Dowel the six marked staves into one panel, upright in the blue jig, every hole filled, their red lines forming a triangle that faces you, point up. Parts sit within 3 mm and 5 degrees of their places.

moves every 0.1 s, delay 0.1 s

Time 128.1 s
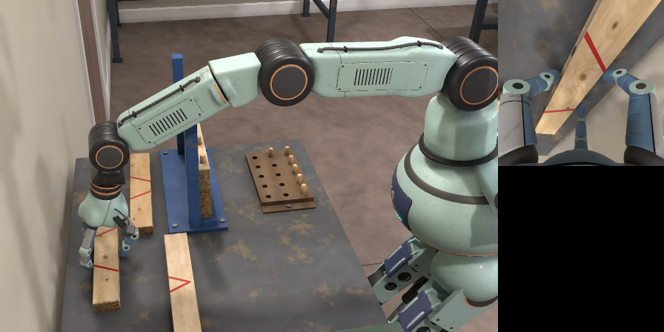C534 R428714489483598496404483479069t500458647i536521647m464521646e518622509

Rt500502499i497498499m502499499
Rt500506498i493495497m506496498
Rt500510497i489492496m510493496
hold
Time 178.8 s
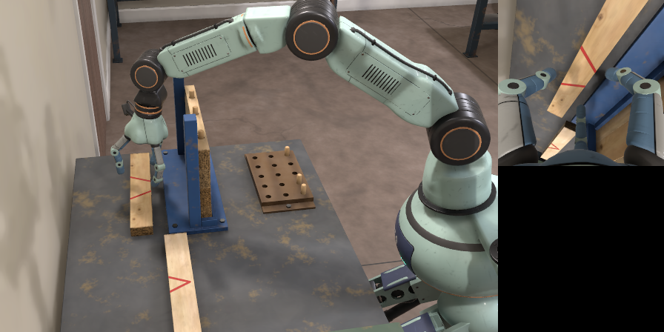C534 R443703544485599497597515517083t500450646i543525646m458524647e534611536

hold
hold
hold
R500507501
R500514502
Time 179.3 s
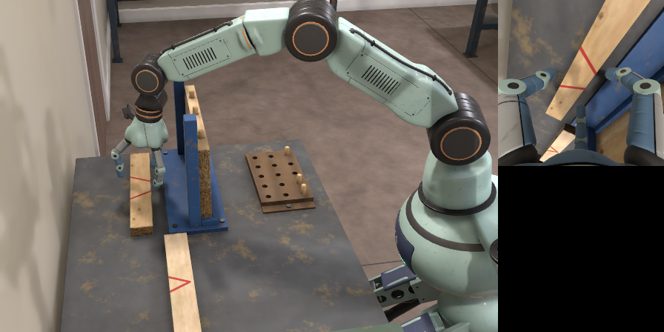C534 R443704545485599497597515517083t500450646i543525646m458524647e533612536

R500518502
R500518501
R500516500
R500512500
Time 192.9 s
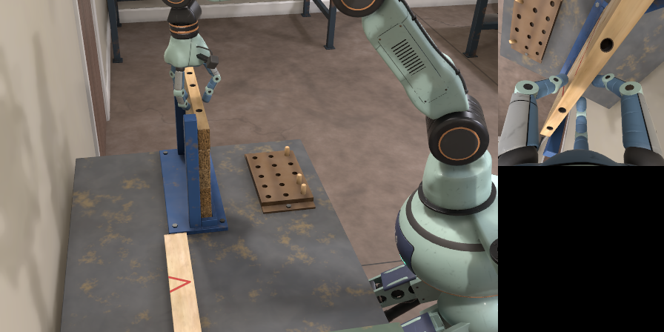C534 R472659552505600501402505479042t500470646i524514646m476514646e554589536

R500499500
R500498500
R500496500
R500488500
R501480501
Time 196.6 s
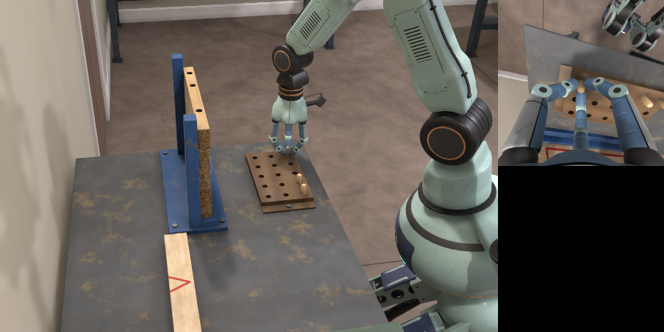C534 R528710584500600500493500400012t500486647i512507647m488507647e570580546

Rt500505498i493496497m507496497
Rt500509496i488493493m512493493
Rt500513494i484491490m516491490
Rt500512494
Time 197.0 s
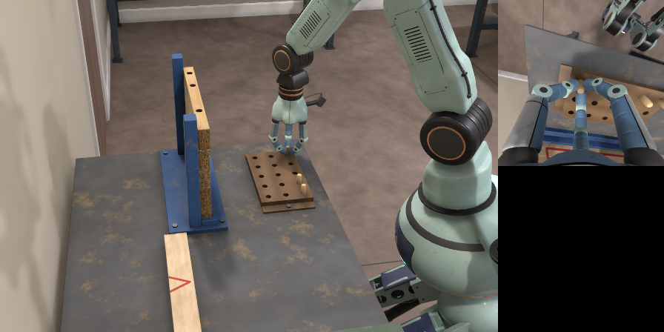C534 R528710584500600500493500400008t500488646i510506646m490506646e570580546

hold
R500499500
R500490500
R497479500
R488468499
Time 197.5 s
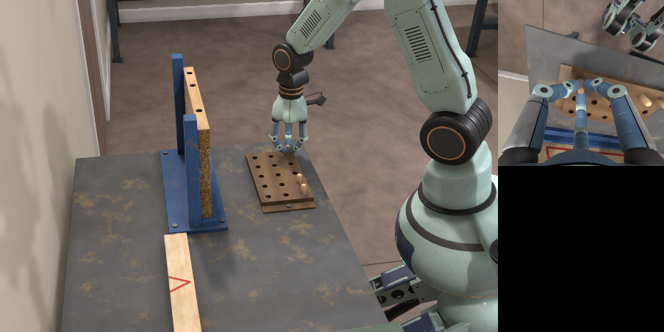C534 R528708584500600500493500400007t500489646i510506646m490506646e571580545

R476460499
R466455499
R460453498
R457452498499500500500
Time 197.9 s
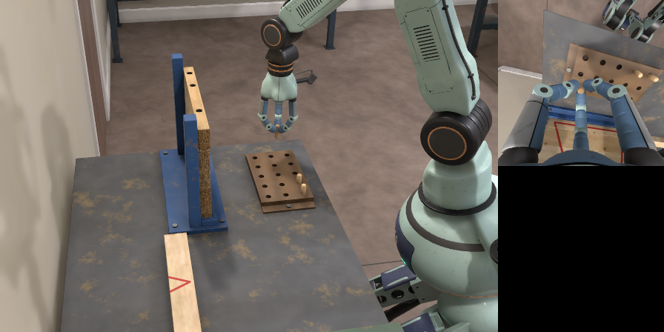C534 R519691583500600500493500400007t500489646i510506646m490506646e575577541

R456453498
R455453498
R455453498
R455453498
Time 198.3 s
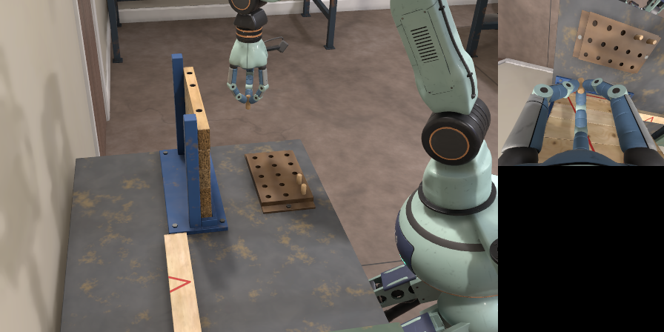C534 R500670582500600500493500400007t500489646i510506646m490506646e572579541

R455454498
R456458498
R457463498
R463475498
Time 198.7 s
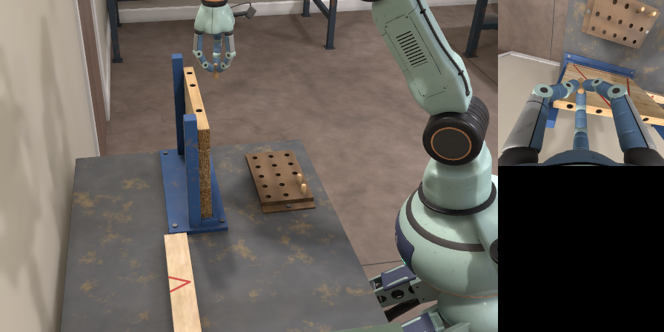C534 R481650581500600500493500400007t500489646i510506646m490506646e561586545

R470488498
R482501499
R492510500
R497508500
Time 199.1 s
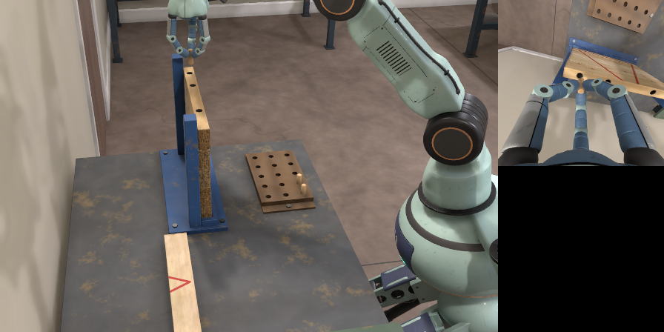C534 R469644580500600500493500400007t500489646i510506646m490506646e549596549

hold
hold
hold
R500504501t500509495i488492492m512494493
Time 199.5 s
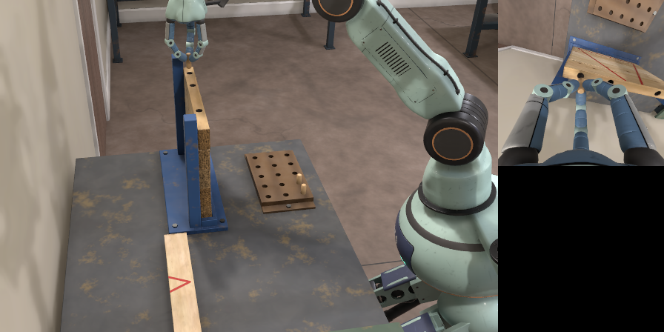C534 R468646580500600499493499400007t500489646i510506646m490506646e548597549

R500508501t500507496i490493494m510495495
R500510500t500506497i491494495m509496496
R501510500i492494496m508496496
R500510500t500506497i493495496m507496496
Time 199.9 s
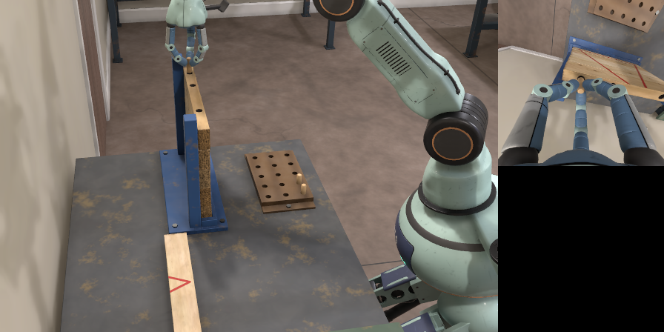C534 R468649580500600499493499400008t500488646i510506646m490506646e549596549

R500509500t500505498m507497497
R500509500i493495496
R500508500m506497497
R500505500
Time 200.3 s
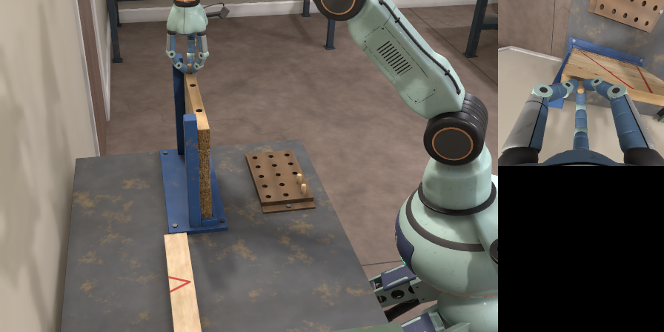C534 R468653580500600499493499400008t500488646i510505646m490506646e549596548

Ri494496497
Rt500505498
hold
Rt500504498i495497497m504498498
Rt500501499i498499499m501499499
Rt500499500i501500500m499501500
Rt500497500i503501500m497502500
Rt500495500i504502500m496503500
Rt500490500i509505500m491505500
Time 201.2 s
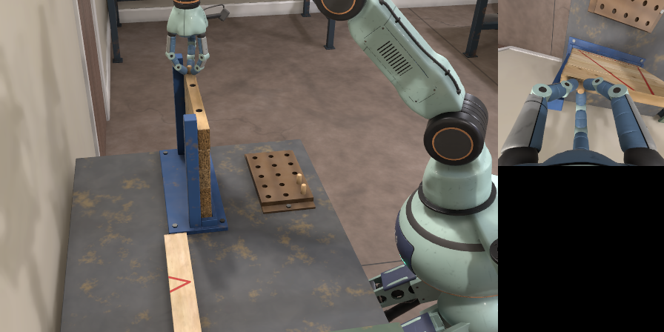C534 R468654580500600499493499400011t500486646i512506646m488507646e549595548

Rt500489500i507505500m493504500
Rt500490501
Ri502502501
R500500500t500499501
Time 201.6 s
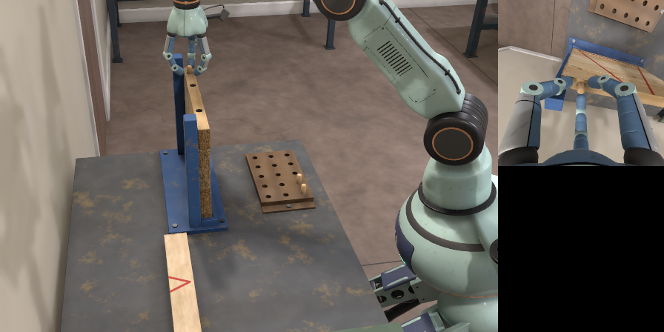C534 R468654580500600499493499400030t500476646i519511646m481511646e549595548

Rt500502500i497498499m503498499
R500499500t500505498i494496497m507496497
R500496500t500505498i494496497
R500488500t500504499
R502482499m502499500
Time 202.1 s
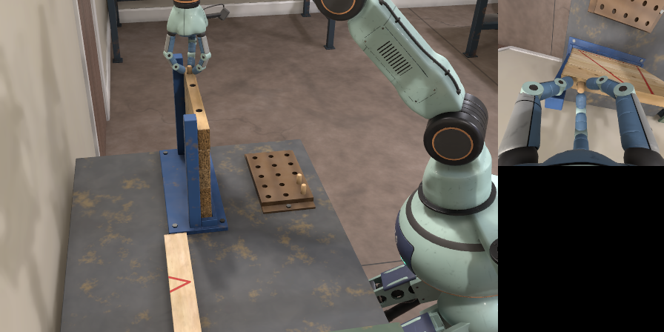C534 R468653580500600500493500400021t500479645i515508644m486508644e549595548

R508484496t500497501i504502502m496502502
R517491492500501500500t500497502i506504503m493504503
R531502486500503501500
R542514482500504501500
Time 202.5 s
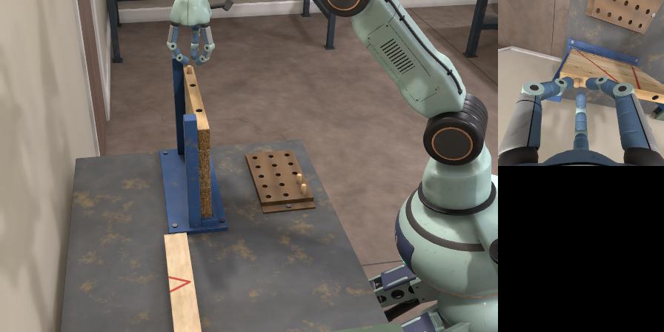C534 R472647579500600500493500400024t500478646i516509645m484509645e553592547

R547524482500504500500
R546531483500505499500
R545537482500505499500
R543538482500505499500
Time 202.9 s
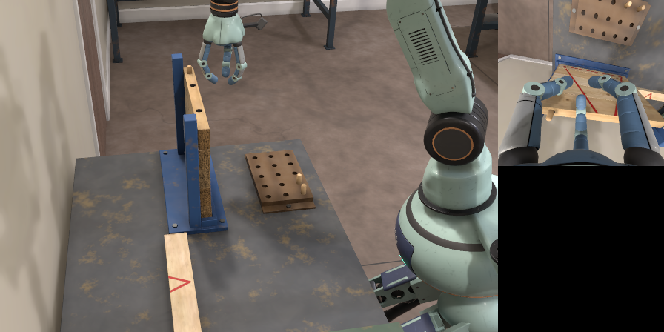C534 R491657571498600500486500401029t500477647i519511646m481511646e571579538

R542538482500505499500
R541538483500505499500
R542539482500505499500
R542539482499505500500
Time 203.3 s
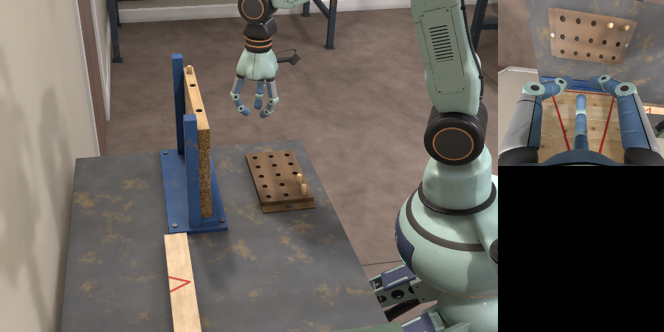C534 R509673564499600500479500402029t500477647i519511646m481511646e583573533

R542540482499505500500
R539539484500505499500
R533537486500504499500
R525533489500503499500
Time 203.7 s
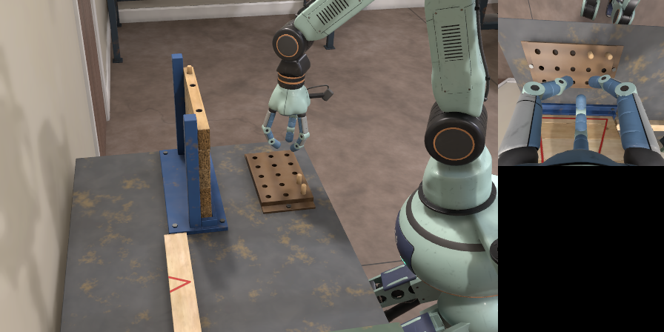C534 R527691556499600500471499404029t500477647i519511646m481511646e589572530

R514526494
R505519498500501500500
R500510500
R500503500
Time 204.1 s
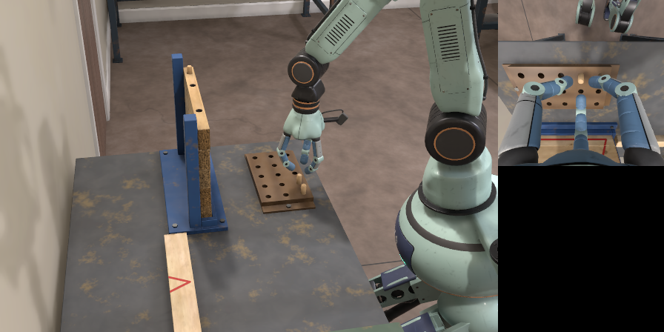C534 R534703553500600500468500405029t500477647i519511646m481511646e586573531

hold
hold
R498508499t500506500i495497500m504497500
R497516499t500504500i499499500m501499500
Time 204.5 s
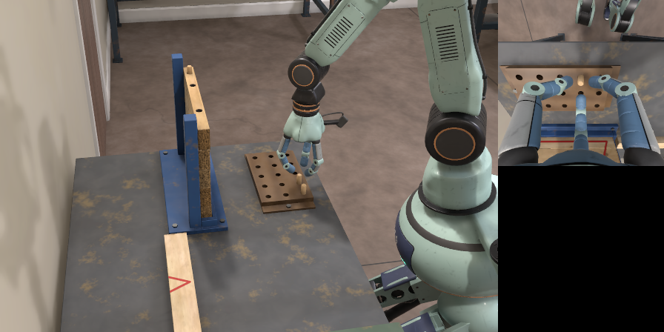C534 R534704553499600500468500405029t500477647i519511646m481511646e585573532

R498515499t500506498i493496497m507496497
R499511500t500505500i496497500m504498500
R500506500i497498501
Rt500503501i498499502m501499502
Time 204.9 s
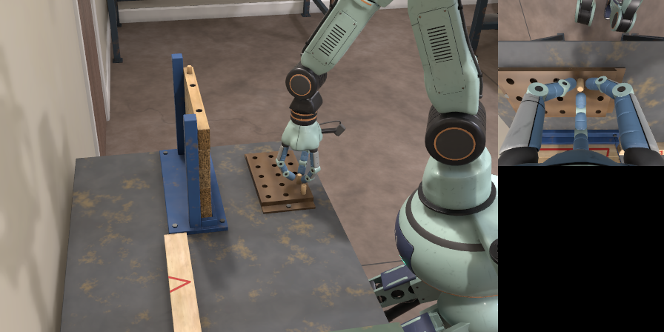C534 R534710553500600500468500405017t500484646i514508645m486508645e579575533

Rt500503500i496498500m503498500
R500498500t500501500i498499500m502499500
R500490500t500506497i493496496m507496496
R498480500t500510495i487493492m512493493
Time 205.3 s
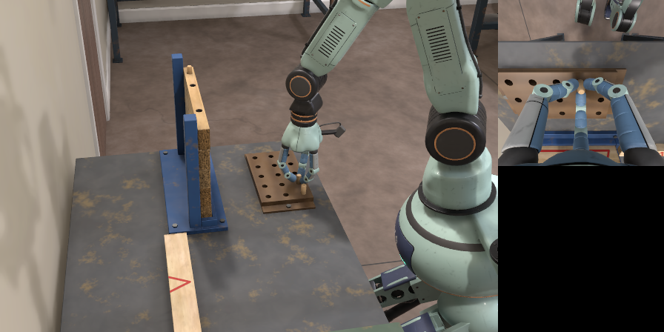C534 R534710553500600500468500405011t500487647i511506647m487507647e579575533

R489468497t500513493i484491489m516491490
R478460493i485491490m515492491
R468454490t500511494i485492491
R463452488
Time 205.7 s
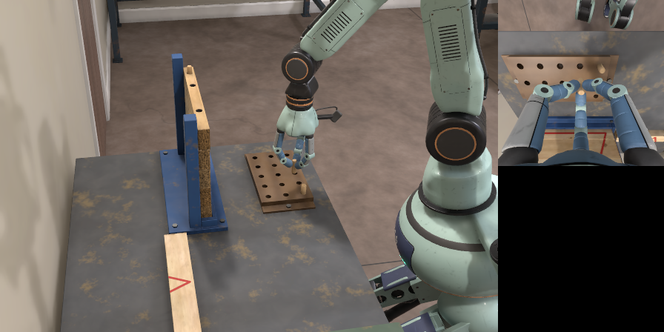C534 R529697551499600500468500405007t500490645i510505645m489506645e587572531

R460452487
R459453487
R458452487
R459453487
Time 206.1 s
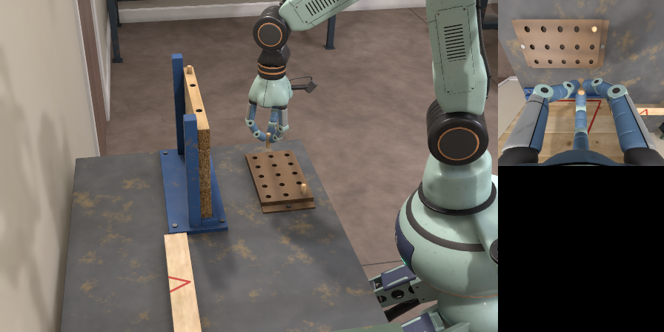C534 R512676546499600500468500405007t500490645i510505645m489506645e588572530

R458453487
R458454487
R459457488
R461463488
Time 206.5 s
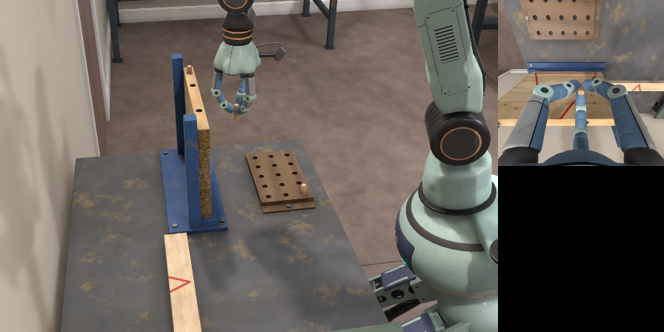C534 R494655540500600500468500405007t500490645i510505645m489506645e580575530

R466474490
R473487492
R483501495
R492509498
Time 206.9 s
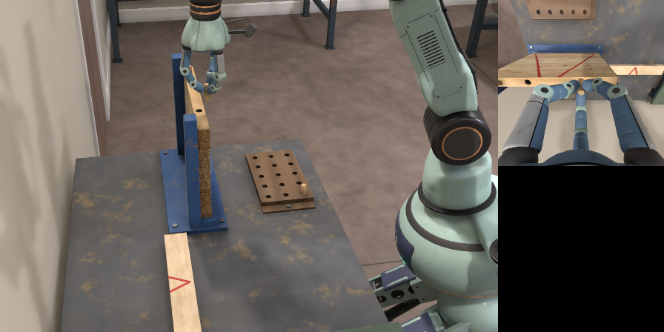C534 R480643536500600500468500405007t500490645i510505645m489506645e568580530

R497508499
hold
hold
hold
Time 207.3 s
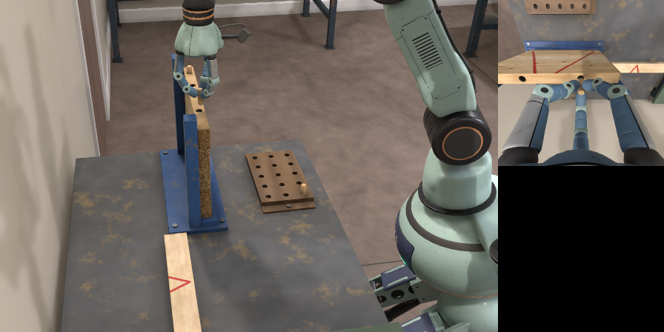C534 R478645535500600500468500405007t500490645i510505645m489506645e566581530

R498504500t500509496i488494494m512493494
R496507500500500501500t500507497i490495495m510494495
R497509500t500506497i491496495m508495495
R498510500t500506497i492496496m508495496
R499510500t500505497i493497496m507496496
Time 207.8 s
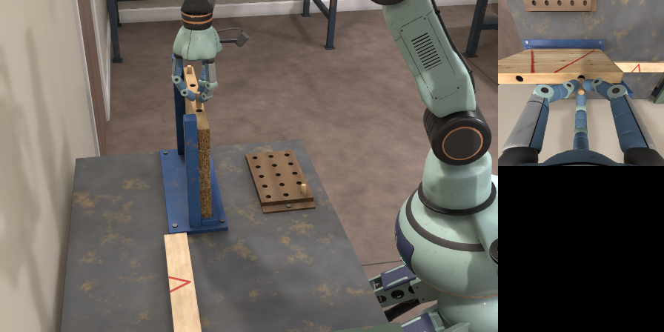C534 R477648535499600500468499405008t500489646i510506646m489506646e565581530

R500510500t500505498i493497497
R500509500m506496497
R500508500i494497497m506497497
R500505500t500505498
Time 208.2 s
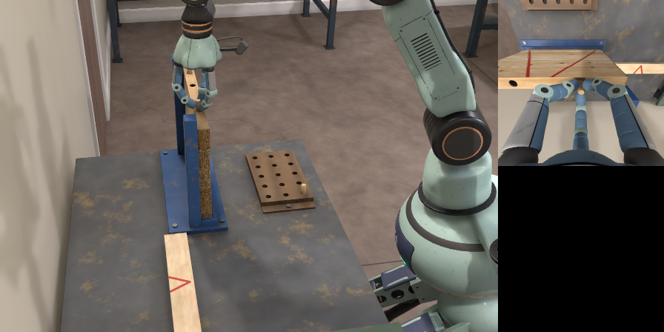C534 R477652535499600500468499405008t500489646i510506646m489506646e565582530

R500502500
Rt500504498
hold
Rt500503498i495498498m504497498
Rt500501499i498499499m501499499
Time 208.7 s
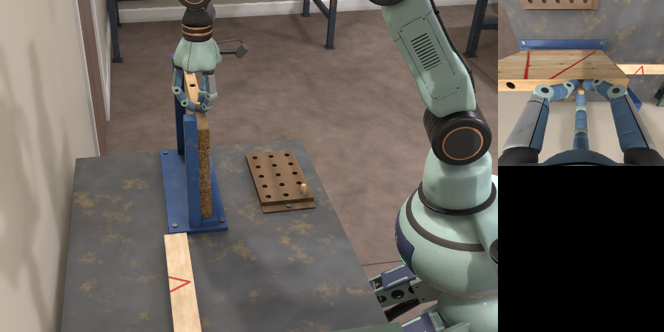C534 R477653535499600500468499405008t500489646i510506646m489507646e564582530

Rt500499500i501501500m499501500
Rt500497500i503502500m497502500
Rt500495500i505503500m496503500
Rt500489500i509505500m492505500
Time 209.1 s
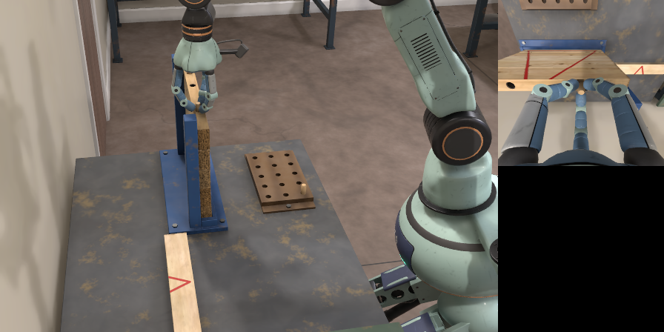C534 R477653535499600500468499405013t500487646i512507646m487508646e564582530

Rt500488501i510506501m495503501
Rt500490501
Rt500493501
hold
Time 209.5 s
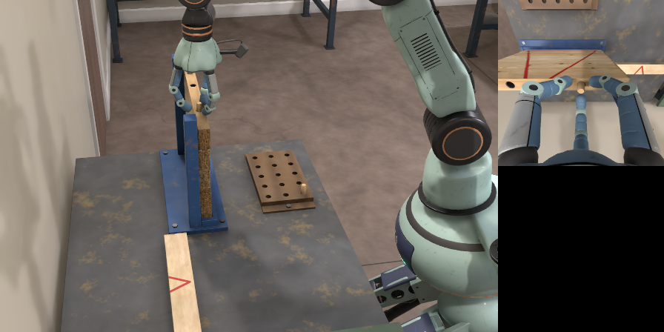C534 R477653535499600500468499405032t500475646i521512646m481511647e564582530

R500500500t500502499i498499499m503498498
R500499500t500507498i493496497m507496497
R500496500
R501488500t500505499
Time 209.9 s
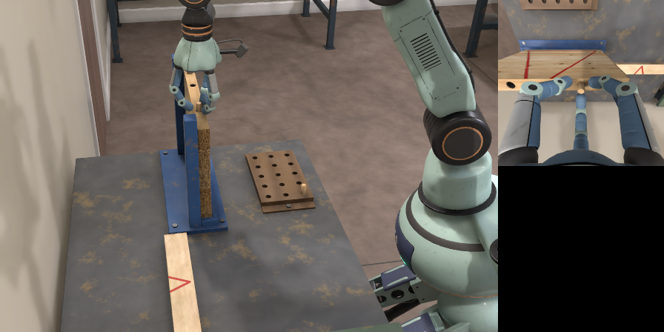C534 R477653535499600500468499405022t500479645i516509644m486508644e565582530

R503481500t500498501i503502502m494503502
R512482499t500497502
R523489498499499501500m494503502
R534503498i502501501
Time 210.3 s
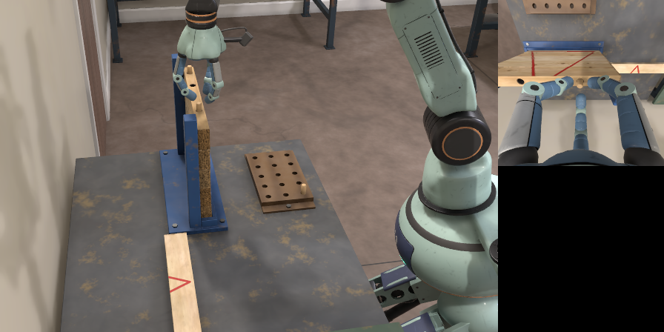C534 R480646535498600500468499405027t500478646i518511646m482510646e567580530

R540518501
R543532504
R543541506
R543545507
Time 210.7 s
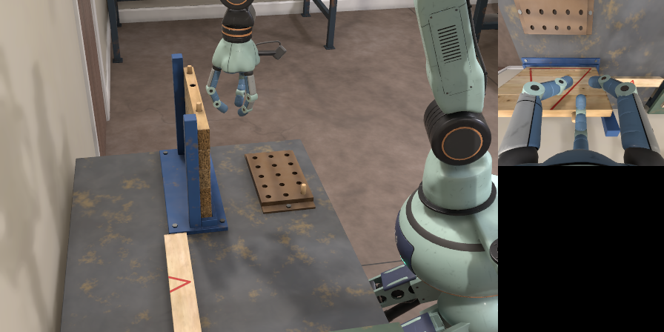C534 R498656536497600499469498405029t500477647i519511646m481511646e583573530

R543546507501500499500
R542546507
R542546507
R542546508500500499500
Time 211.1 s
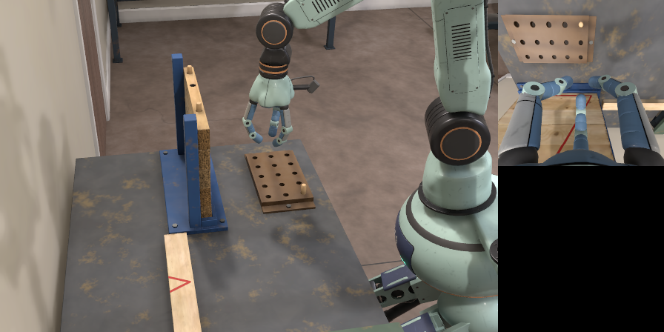C534 R516677539498600499469499405029t500477647i519511646m481511646e592571529

R541546508
R535543506501501499500
R528539504
R516529502
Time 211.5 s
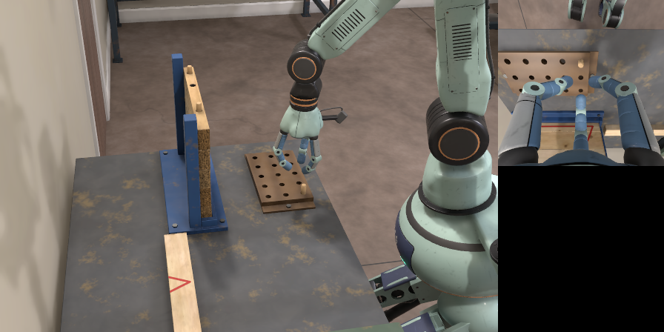C534 R533696542499600500468499405029t500477647i519511646m481511646e594571529

R507521501500500499500
R501511501
hold
hold
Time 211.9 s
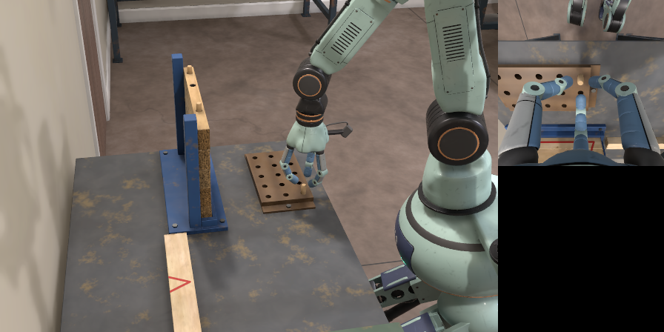C534 R536704543500600500468500405029t500477647i519511646m481511646e588572530

hold
R499508499t500511500i491495500m510495500
R499515499t500504499i496498499m504498499
R499515499t500504500i497498500m503498500
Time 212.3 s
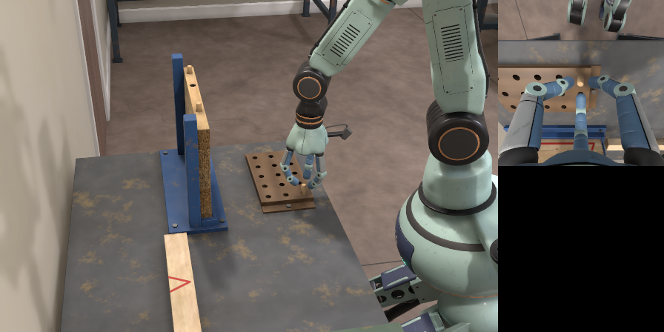C534 R536706542500600500468500405021t500482647i516509647m484509647e586572530

R500511500t500505500i496498500m504497500
R500506500t500504501i497498501m503498501
Rt500504500i496498500m504498500
Rt500504498i495497497m505497497
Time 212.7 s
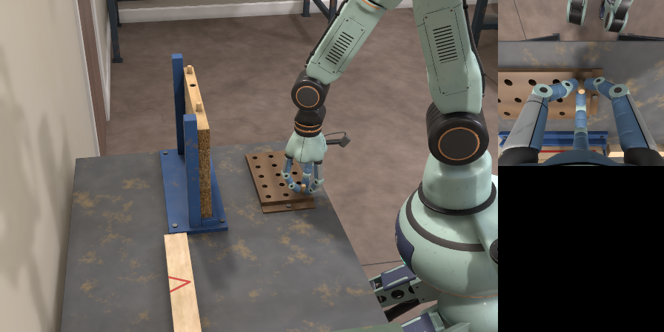C534 R535710542500600500468500405012t500487647i512507647m488507647e581574531

R500498500t500509495i489493493m511494493
R500491500t500512494i485491491m515492491
R499481501t500512494
R491471503i485492491m514492491
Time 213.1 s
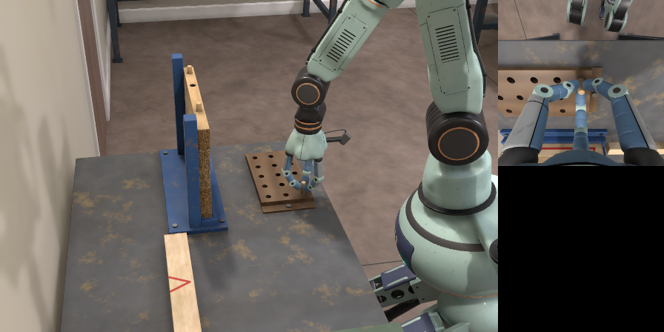C534 R535707542500600500468500405007t500489646i510506646m490505645e583573531

R481465507
R470460511
R462459514i485491491
R459457515
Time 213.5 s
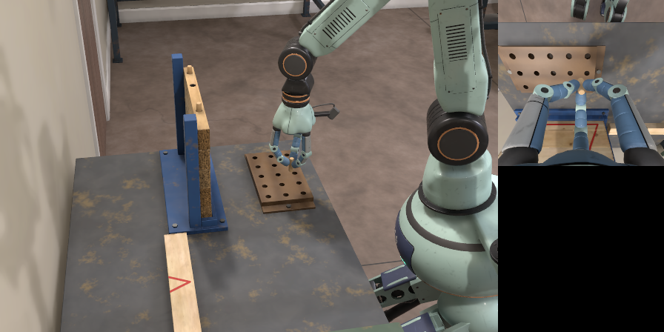C534 R526691546500600500468500405007t500489646i510506646m490505645e590571530

R458458515
R458459515
R458459515
R458459515
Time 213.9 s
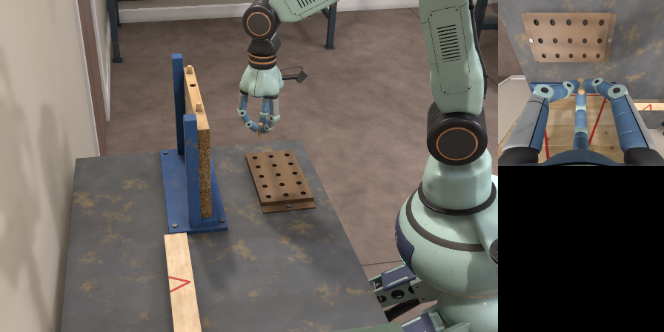C534 R505670553500600500468500405007t500489646i510506646m490505645e583573532

R458459515
R458459515
R456459515
R458464514
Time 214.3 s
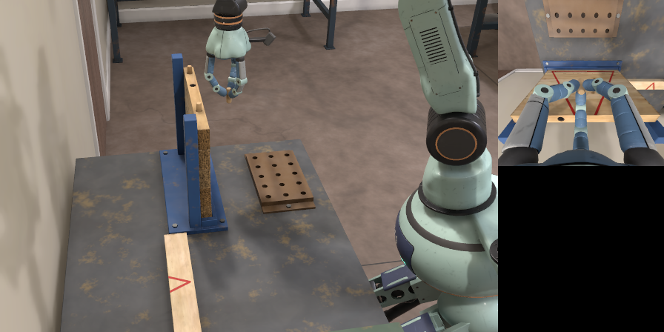C534 R489654559500600500468500405007t500489646i510506646m490505645e574577534

R461470513
R467482510
R474493507
R484504504
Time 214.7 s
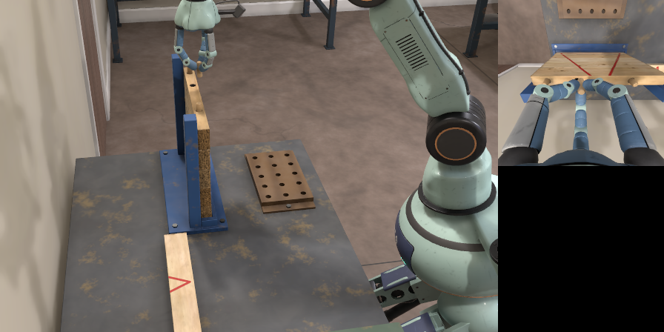C534 R474643563500600500468500405007t500489646i510506646m490505645e559586539

R492510502
R497508500
hold
hold
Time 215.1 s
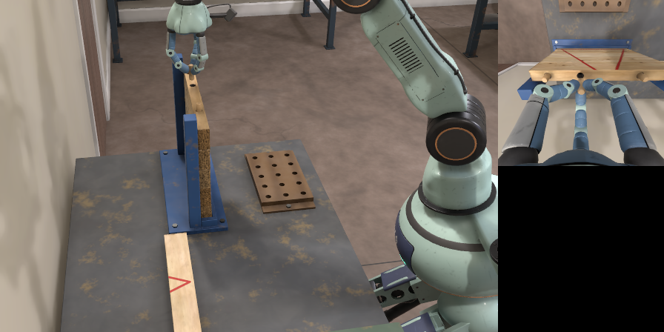C534 R471646564500600500468500405007t500489646i510506646m490505645e555589541

hold
R501504501t500510495i488493493m512494494
R501507501499500500500t500508496i489494494m510495495
R500509501t500507496i491495495m508496496
R500510501t500506497m508496496
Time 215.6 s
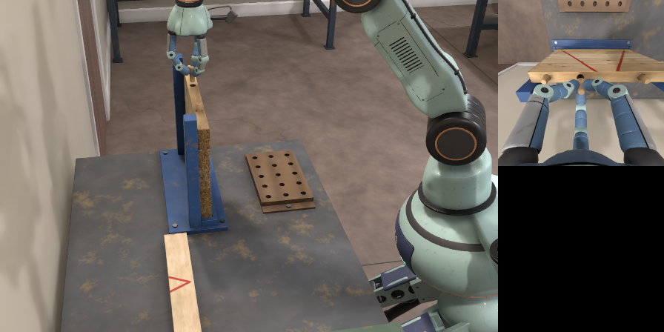C534 R471647564500600499468499405007t500489646i510506646m490506646e555589541

R500510501i492495496m507496497
R500509501i493496496m507497497
R500508500t500505498
R500507500m506497497
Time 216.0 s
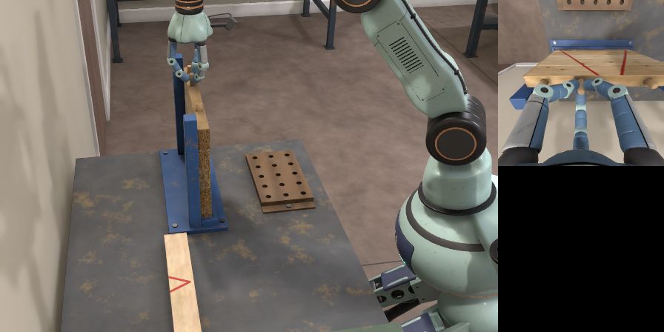C534 R471651564500600499468499405008t500489646i510506646m490506646e555589541

R500505500i493496497
Ri494496497
hold
R500500500
